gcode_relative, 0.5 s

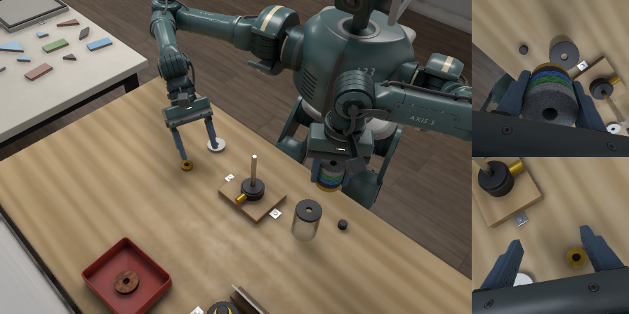R 396 -226 894, 32 52 -79, 85 -53 0, 72. L 406 105 1012, 0 -1 -100, 39 -92 1, 49. Base. Camera 943 215 1639, -57 -35 -74, -53 85 1

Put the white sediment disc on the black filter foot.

T1 G91 G1 X-76.1 Y-12.9 Z-18.1 A-0.4 B0.0 C10.8 S71.8
T2 G91 G1 X0.0 Y0.0 Z0.0 A0.0 B0.0 C0.0 S43.2
